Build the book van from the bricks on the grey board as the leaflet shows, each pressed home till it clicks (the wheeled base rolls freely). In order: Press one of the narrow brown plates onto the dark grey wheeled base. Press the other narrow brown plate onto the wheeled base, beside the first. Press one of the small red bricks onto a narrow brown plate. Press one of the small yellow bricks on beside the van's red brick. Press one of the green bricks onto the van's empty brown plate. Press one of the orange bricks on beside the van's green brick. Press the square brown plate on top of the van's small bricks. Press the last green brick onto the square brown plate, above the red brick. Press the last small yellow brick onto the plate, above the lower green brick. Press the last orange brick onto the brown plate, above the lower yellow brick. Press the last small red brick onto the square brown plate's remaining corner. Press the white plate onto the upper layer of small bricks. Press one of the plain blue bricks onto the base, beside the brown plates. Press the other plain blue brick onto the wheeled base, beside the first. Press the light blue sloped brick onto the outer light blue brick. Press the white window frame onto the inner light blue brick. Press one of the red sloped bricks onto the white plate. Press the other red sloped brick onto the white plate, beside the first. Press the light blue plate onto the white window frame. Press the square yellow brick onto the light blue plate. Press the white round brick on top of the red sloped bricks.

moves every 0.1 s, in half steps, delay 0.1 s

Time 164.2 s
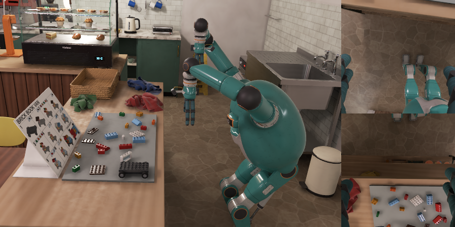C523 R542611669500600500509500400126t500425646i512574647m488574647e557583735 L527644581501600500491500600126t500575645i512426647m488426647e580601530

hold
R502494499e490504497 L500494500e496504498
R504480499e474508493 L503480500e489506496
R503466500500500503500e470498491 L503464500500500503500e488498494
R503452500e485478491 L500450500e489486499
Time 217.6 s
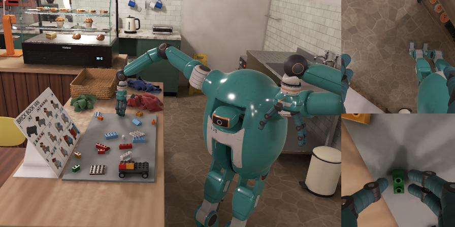C523 R435692698500600500472500404027t500477646i512522647m488521646e499595695 L601617489500600501428500569126t500575645i512426647m488426647e671583486

hold
Rt500506500i500495500m500496501
hold
Rt500506500i500495500m500496500
Rt500506500i500495500m500494500
Rt500506500i500495500m500494500
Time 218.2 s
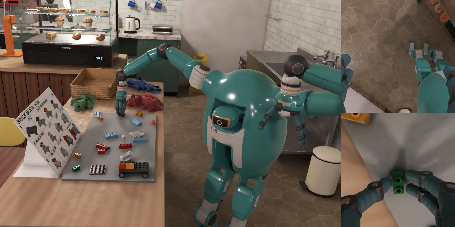C523 R435692698500600500472500404017t500484646i512517647m488517647e499595695 L601617489500600501428500569126t500575645i512426647m488426647e671583486

Rt500506500i500495500m500495500
Rt500505498i500497499m500497499
Rt500512494i500492496m500492496
Rt500519490i500487494m500486494
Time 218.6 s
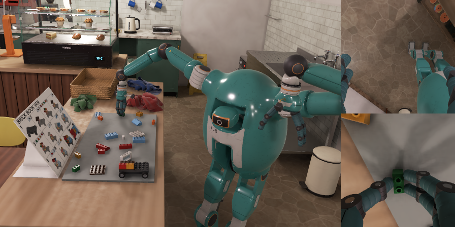C523 R435692698500600500472500404012t500486646i512515647m488515647e499595695 L601617489500600501428500569126t500575645i512426647m488426647e671583486

Rt500519490i500485494m500484493
R500496497t500519491
R501486494i500484494
R503478478
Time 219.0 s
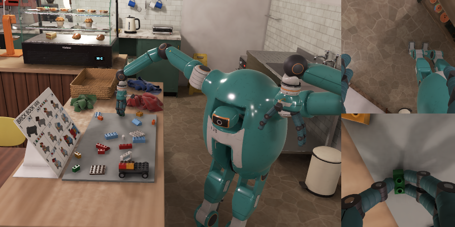C523 R435692698500600500472500404010t500488645i512515646m488515647e499595696 L601617489500600501428500569126t500575645i512426647m488426647e671583486

R507474451500498500500
R512476422
R515480399500496500500
R519482386499494498500
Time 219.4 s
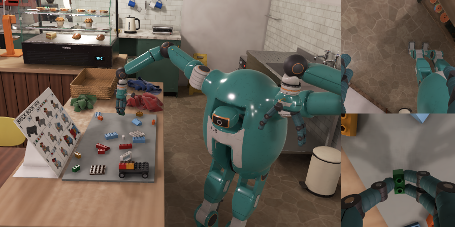C523 R437686685500600500473500404010t500488645i512514647m488515647e502593697 L601617489500600501428500569126t500575645i512426647m488426647e671583486

R520484377499494498500
R520486373500492500500
R520486373500492500500
R520488373499492498500
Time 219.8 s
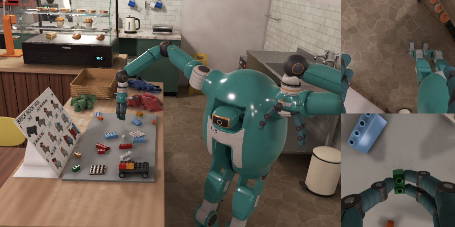C523 R441683658499600501479501402010t500488645i512514647m488515647e496591693 L601617489500600501428500569126t500575645i512426647m488426647e671583486

R521488374499490498500
R521488374499490498500
R518490374499490498500
R518490374500490500500
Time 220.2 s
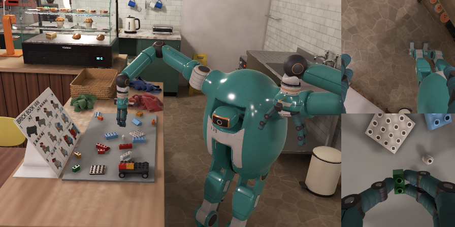C523 R445680630500600500486500401010t500488645i512514647m488515647e485591681 L601617489500600501428500569126t500575645i512426647m488426647e671583486

R520490373498490501500e445498421
R518490374497492500500e445492411
R518490374499492498500
R519494376500492500500
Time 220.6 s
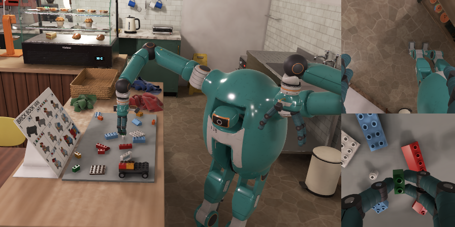C523 R449678601500600500493500400010t500488645i512514647m488515647e473590662 L601617489500600501428500569126t500575645i512426647m488426647e671583486

R518490374498492501500
R519492376500492500500
R519494376500492500500e481500385
R517494382500494500500e490500391
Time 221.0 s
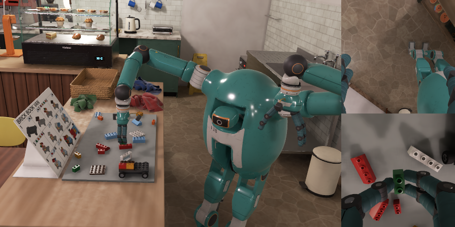C523 R454676573500600500499500400010t500488645i512514647m488515647e467591637 L601617489500600500428500569126t500575645i512426647m488426647e671583486

R514492398498496501500e497504406
R511496420e502506428
R508496445498498501500
R505498471
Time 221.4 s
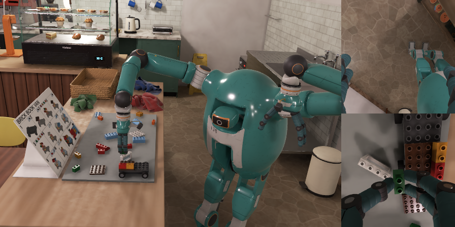C523 R457675554500600500502500400010t500488645i512514647m488515647e467591623 L601617489500600501428500569126t500575645i512426647m488426647e671584486

R500500490
hold
hold
hold
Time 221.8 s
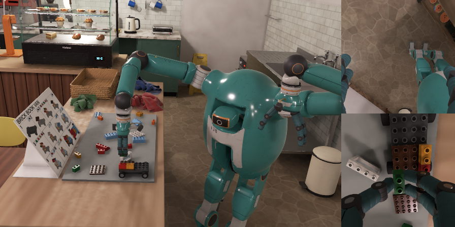C523 R457675550500600500502500400010t500488645i512514647m488515647e467592619 L601617489500600501428500569126t500575645i512426647m488426647e671583486

R502516503492500499500
R501530504486500498500
R501530504
R500520500497500500500
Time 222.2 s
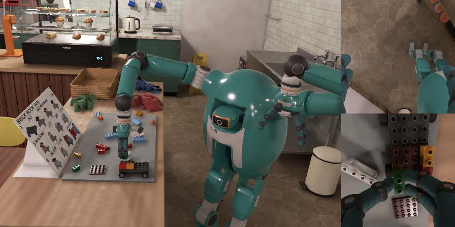C523 R457680550500600494502494400010t500488645i512514647m488515647e466594623 L601617489500600501428500569126t500575645i512426647m488426647e671583486

R500514500
R500508500
R500508500
R500508500
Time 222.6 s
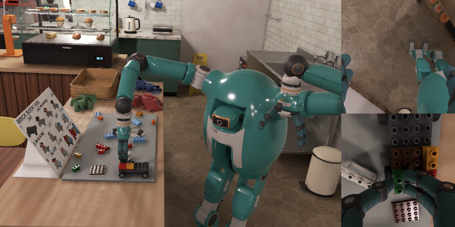C523 R457682550500600493502493400010t500488645i512514647m488515647e466595622 L601617489500600501428500569126t500575645i512426647m488426647e671583486

R500510500
R500514500
R501516502
R501518502t500517492i500484493m500483493
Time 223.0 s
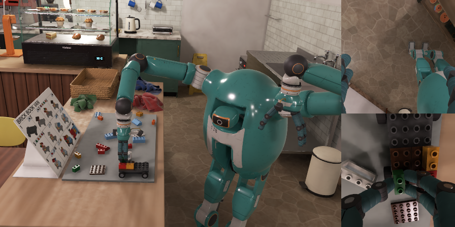C523 R457682550500600493502493400010t500488645i512515647m488515647e466596622 L601617489500600501428500569126t500575645i512426647m488426647e671583486

R500518503
hold
hold
hold
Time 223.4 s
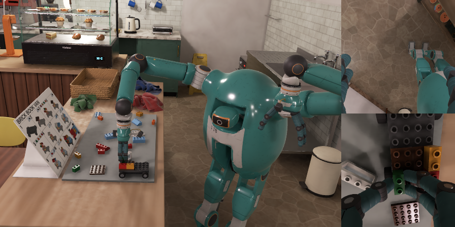C523 R457683550500600493502493400010t500488645i512514646m488514646e466596622 L601617489500600501428500569126t500575645i512426647m488426647e671583486

Rt500523488i500480491m500480491
R500510500t500525487i500479490m500478490e493526508
Re491546515
Re492550516
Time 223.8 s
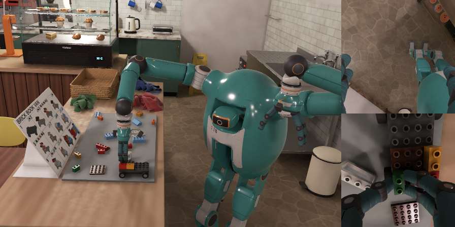C523 R457683550500600493502493400009t500488645i512514646m488514646e465601624 L601617489500600501428500569126t500575645i512426647m488426647e671584486

R500510500500500500500e493548513
R502510499e494550512
Re496552511
Re499552508
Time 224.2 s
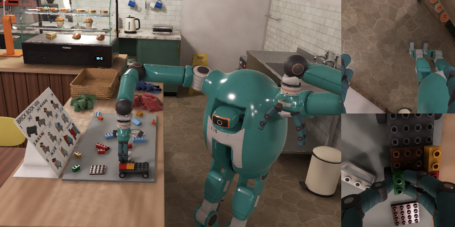C523 R457683550500600493502493400009t500488645i512514646m488514646e463611627 L601617489500600501428500569126t500575645i512426647m488426647e671584486

R500508497e499554506
Re501556504
Re502556503
Re506556501
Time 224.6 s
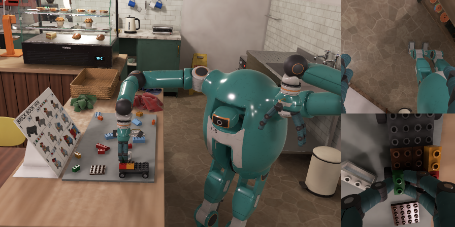C523 R457684550500600494502494400009t500488645i512514646m488514646e464622628 L601617489500600501428500569126t500575645i512426647m488426647e671584486

Re509558498
R501508494498500501500e510558497
Re513558494
Re515560490
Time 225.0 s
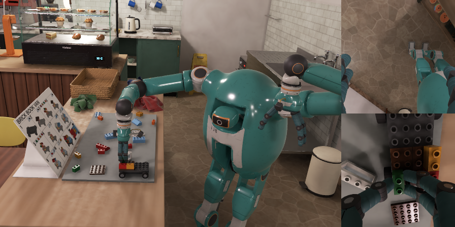C523 R457684551500600493502493400009t500487645i512514646m488514646e465630628 L601617489500600501428500569126t500575645i512426647m488426647e671584486

R501506494e517560486
Re520560484
Re524558481
R499504496t500516493i500487495m500487495e519544482
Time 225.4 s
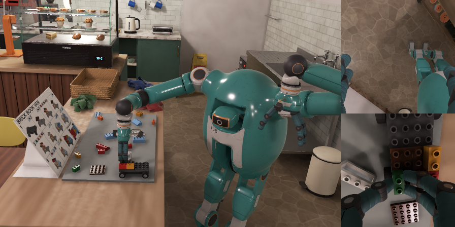C523 R457684550500600493502493400009t500487645i512514646m488514646e470646625 L601617489500600500428500569126t500575645i512426647m488426647e671583486

R499498496t500503499i500498499m500498499e508516491
R500494497t500499500i500501500m500501500e497494500
R500492497t500498500i500502500m500502500e492484503
R500488500t500497500i500503500m500503500e491480505
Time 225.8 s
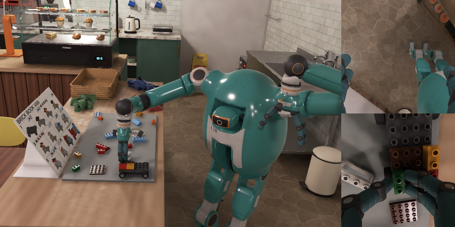C523 R457683550500600493502493400014t500485646i512516646m488516647e470646624 L601617489500600501428500569126t500575645i512426647m488426647e671584486

R500470503t500493500i500506500m500505500e488468507
R500460520500504500500t500493500m500505500e483454521
R501460550502512499500e480442556
R501470583502522499500e487452584
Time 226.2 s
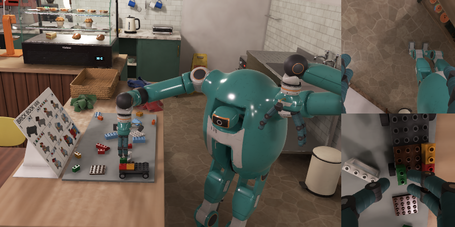C523 R457675555499600493498493400026t500478646i512521646m488521647e466636630 L601617489500600501428500569126t500575645i512426647m488426647e671583486

R503482604502530499500e499470605
R506492615502538496500
R509498618502544496500
R511500618503548498500
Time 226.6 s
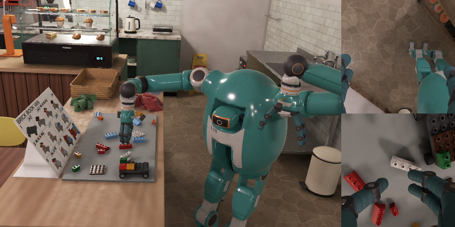C523 R458672579498600494470494405027t500477646i512522646m488522647e468630655 L601617489500600501428500569126t500575645i512426647m488426647e671584486

R514504619503552498500
R514504606503548498500
R512504574502536499500
R509504547502524499500
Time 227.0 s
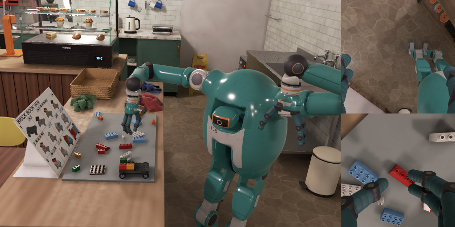C523 R461673601497600496440495420027t500477646i512522646m488522647e477616677 L601617489500600501428500569126t500575645i512426647m488426647e671583486

R505504539500520497500
R505504539500520497500
R508504539502520499500e527456525
R508502539502520499500
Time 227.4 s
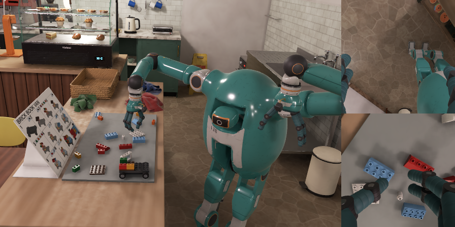C523 R463673610497600497428496431027t500477646i512522646m488522647e482605683 L601617489500600501428500569126t500575645i512426647m488426647e671583486

R509502544502522499500
R511508547502524499500e529576546
R511506550502524499500
R509504554502526499500
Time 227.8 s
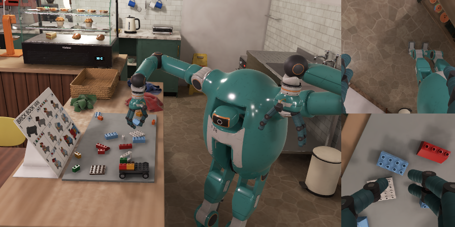C523 R465674620498600498417497444027t500477646i512522646m488522647e489614692 L601618489501600501428500569126t500575645i512426647m488426647e671584486

R516502566500534500500
R528510590502546499500
R533512606503550498500
R535512612500550497500e611542560
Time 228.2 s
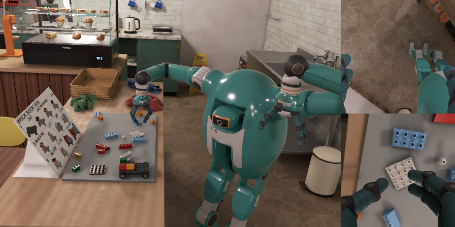C523 R470676639498600499404498473027t500477646i512522646m488522647e506628705 L601617489500600501428500569126t500575645i512426647m488426647e671583486

R538512610500546497500e617512558
R541512608502542499500e618504547
R539510599502534499500
R535512587502526499500
